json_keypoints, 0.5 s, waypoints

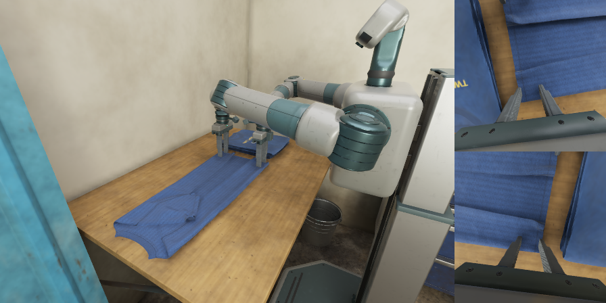R 458 -147 22, 0 0 -100, -1 -100 0, 46. L 676 -148 23, 0 0 -100, 0 100 0, 46. Base. Camera 62 814 538, 48 -78 -41, -85 -52 -1
{"right": {"points": [457.1, -147.4, 142.3, 457.8, -114.2, 22.4, 457.4, -180.2, 22.3]}, "left": {"points": [676.1, -147.8, 142.7, 676.2, -115.1, 22.7, 676.0, -181.1, 22.8]}, "base": [0.0, 0.0, 0.000]}

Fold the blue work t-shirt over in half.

{"right": {"points": [457.3, -147.0, 138.2, 458.0, -113.9, 18.3, 457.6, -179.8, 18.2]}, "left": {"points": [675.6, -147.4, 135.5, 675.9, -114.6, 15.5, 675.9, -180.6, 15.6]}, "base": [0.0, -0.2, 0.000]}
